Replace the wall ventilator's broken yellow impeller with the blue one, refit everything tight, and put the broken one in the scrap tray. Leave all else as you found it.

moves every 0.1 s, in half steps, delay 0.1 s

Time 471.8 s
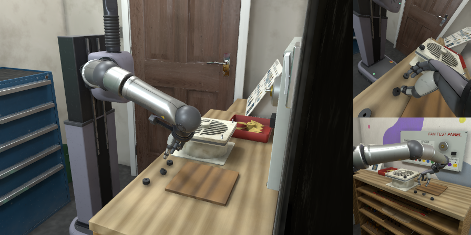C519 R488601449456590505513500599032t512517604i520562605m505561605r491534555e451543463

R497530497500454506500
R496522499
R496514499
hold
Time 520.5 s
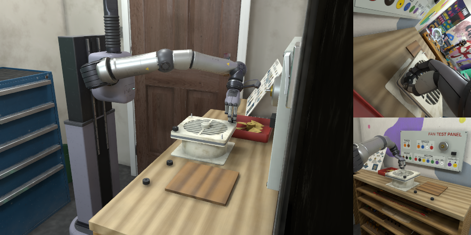C519 R550589504500600500463501407018t511524604i520553605m505556606r491535548e483535521

R495470496t500496500i500504500m500504500
R476466483t501494500i500507500m500505500r500499503e484444469
R453464466r500499505e467410447
R429466449i500505501e450390432
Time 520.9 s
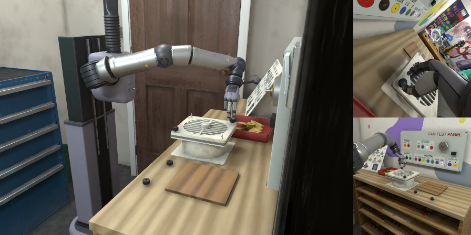C519 R547584501500600500462500407029t512519604i520559605m505561606r491534551e481527516

R409474437m501501500r500500504e437392428
R397484430500498500500t501499501e427402426
R390494426499494502500e420416428
R388498423499486502500e412426430
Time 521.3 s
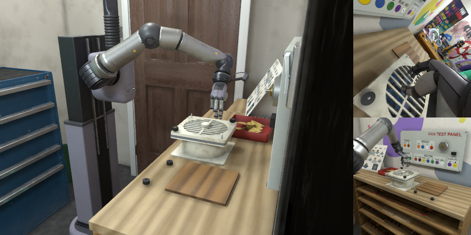C519 R530580489501600500464500407032t513517605i520562606m505562606r491533555e468509503

R388500423499472502500e401434431
R388500423499456502500e387440429
R387500423499438502500e369450426
R392506426499422502500e357466425
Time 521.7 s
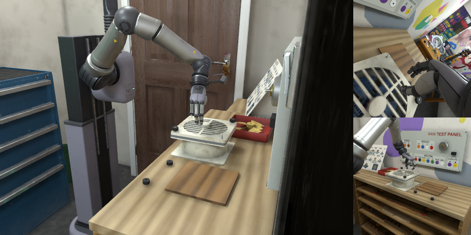C519 R510580474501600499487500401032t513517605i520562606m506562606r491534555e448497490

R400518435499410502500e351486423
R417540448499404502500e365512425
R436564461499404502500e387534427
R456590473499404502500e418556427
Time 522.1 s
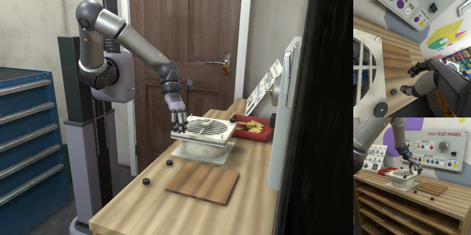C519 R494587463501600500543500410032t513517605i520562606m506562606r491534555e423498477

R473610484500402500500e446574425
R485604494500420500500e470574436
R492576500500452500500
R498542501
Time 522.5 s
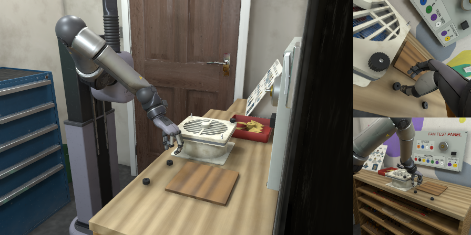C519 R490604461500600501581500441032t513517605i520562606m506562606r491534555e416510465

R499518502
R502506501
hold
hold
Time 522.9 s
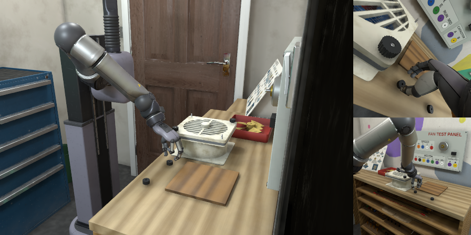C519 R490607461500600500582500443032t513517605i520562606m506562606r491534555e416512464

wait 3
R495520505
R490538507
R490538507
R495524503
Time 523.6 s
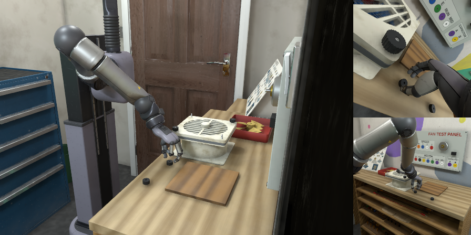C519 R489611461500600500582500443032t513517605i520562606m506562606r491534555e416517461

hold
hold
R499500502
hold
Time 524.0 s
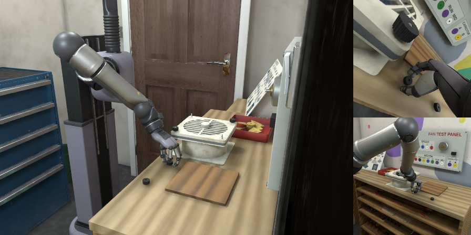C519 R489613462500600500582500443032t513517605i520562606m506562606r491534555e416518460

hold
Rt500506500i500493500m500491500
R501500502500502500500m500489500
Rt500506500i500493500m500494500
R502500501500500500500t500505500i500494500m500495500
Rt500502499i499497499m500498499
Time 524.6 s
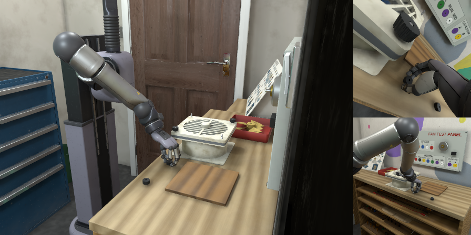C519 R489614462500600500582500442019t513522605i520555606m506553606r491534555e416519460

R499498502500500500500t500506498i499497498m499495498r500500499
Rt500510497i499496498m499494497r500500497
hold
Rt500510497i500496499
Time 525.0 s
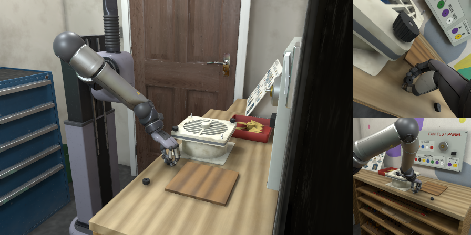C519 R489613462500600501582500442016t513524604i520552605m505552605r491534553e416518460

R499494502m500494498r500500498
R500488500t500510497r500500498
R500480500i499495499r500500498
R501472502498498499500r500500498
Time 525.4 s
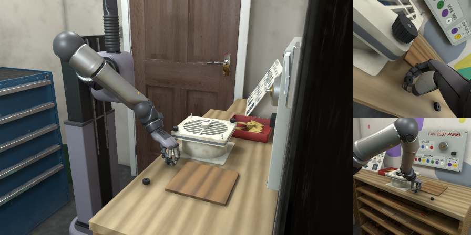C519 R489612461500600501582500442015t513524604i520552605m505552605r491534551e415517461

R501466502t500510497m500493497r500501498
R501468502t500511497r500501498
R499476502
R499486502r500501499
